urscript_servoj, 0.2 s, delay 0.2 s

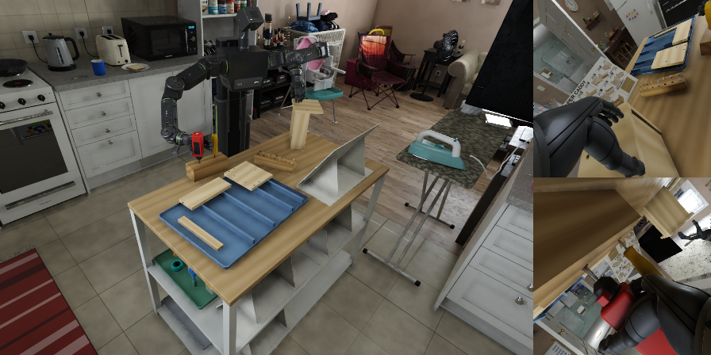R joints 68 68 -99 52 34 56 -35, 623 -517 950, 100 -10 0, 10 100 0, 72, tips 13 -3 104, 18 82 105, 3 82 105, -10 81 103, -23 81 89. L joints 115 42 -101 120 75 -69 68, 489 79 1065, 1 0 -100, -96 27 -1, 70, tips 13 2 104, 18 -80 105, 4 -81 105, -11 -81 102, -24 -82 89. Torso joints 692. Base. Camera 1744 -946 1646, -67 47 -57, 53 84 7
servoj([1.1946, 1.1912, -1.7322, 0.9042, 0.5910, 0.9736, -0.6032]) # right
rq_move(27) # right
set_thumb([0.013, -0.003, 0.104]) # right
set_index([0.018, 0.082, 0.105]) # right
set_middle([0.003, 0.082, 0.105]) # right
set_ring([-0.010, 0.081, 0.103]) # right
set_little([-0.023, 0.081, 0.089]) # right
servoj([2.0142, 0.7327, -1.7671, 2.0951, 1.3075, -1.2029, 1.1804]) # left
rq_move(34) # left
set_thumb([0.013, 0.002, 0.104]) # left
set_index([0.018, -0.080, 0.105]) # left
set_middle([0.004, -0.081, 0.105]) # left
set_ring([-0.011, -0.081, 0.102]) # left
set_little([-0.024, -0.082, 0.089]) # left
set_torso([0.692])
set_base([0.000, 0.000, 0.0000])

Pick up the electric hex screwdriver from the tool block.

rq_move(52) # right
set_index([0.018, 0.073, 0.105]) # right
set_middle([0.003, 0.073, 0.105]) # right
set_ring([-0.010, 0.075, 0.102]) # right
set_little([-0.023, 0.072, 0.092]) # right
rq_move(35) # left
set_thumb([0.013, 0.003, 0.104]) # left
set_ring([-0.011, -0.082, 0.102]) # left
set_little([-0.024, -0.081, 0.089]) # left
set_base([0.000, 0.000, -0.0002])
